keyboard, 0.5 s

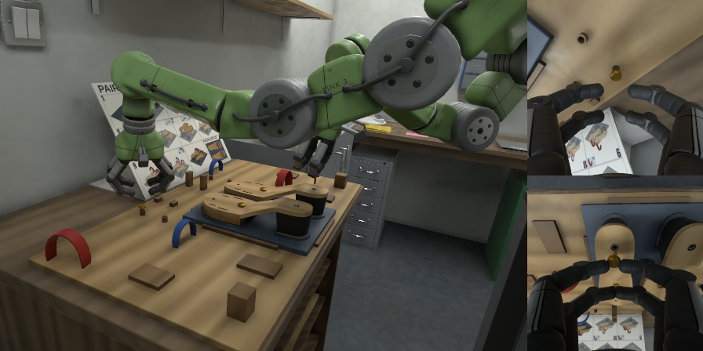R 114 247 750, -21 97 9, -41 0 -91, 9, tips 18 -13 131, 18 12 131, -18 6 129, -18 -6 130. L -244 306 722, -8 97 21, -94 0 -35, 26, tips 19 21 131, 18 -21 131, -18 -21 131, -18 21 131. Base. Camera 365, 2 33 94, 100 -7 0

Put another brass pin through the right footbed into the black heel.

R> s1 x9 L> x1
